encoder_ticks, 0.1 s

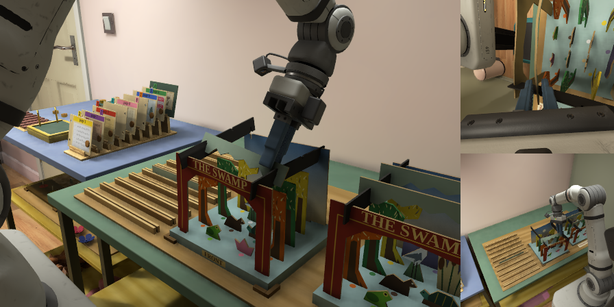R joints 8 29 102 0 79 -108, 475 -57 188, -49 7 -87, 86 20 -47, 14. Torso joints 475. Base. Camera 21 -421 411, 67 66 -34, 70 -71 -1
2137,2377,3211,2047,2944,818,14,475,0,0,2048

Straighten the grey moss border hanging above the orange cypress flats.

2137,2379,3220,2047,2933,818,14,475,0,0,2048
